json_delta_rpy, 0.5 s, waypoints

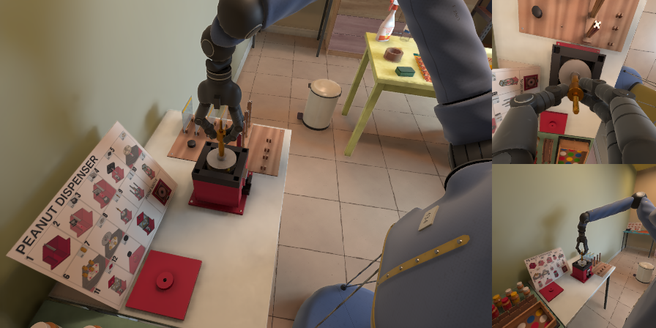R 721 -58 258, 0 0 -100, -92 -39 0, 17, tips 0 -20 176, 15 18 178, -15 20 178. Base. Camera 402 451 788, 28 -61 -74, -89 -46 5

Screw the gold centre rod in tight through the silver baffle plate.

{"arm": {"position": {"x": -1.1, "y": -1.9, "z": -1.6}, "rotation": {"roll": -0.2, "pitch": 0.2, "yaw": -56.2}, "grip": 0.01, "thumb": {"thumb_x": 0.0, "thumb_y": 10.7, "thumb_z": -3.9}, "index": {"index_x": 0.0, "index_y": -7.5, "index_z": -2.4}, "middle": {"middle_x": 0.0, "middle_y": -6.9, "middle_z": -2.4}}}
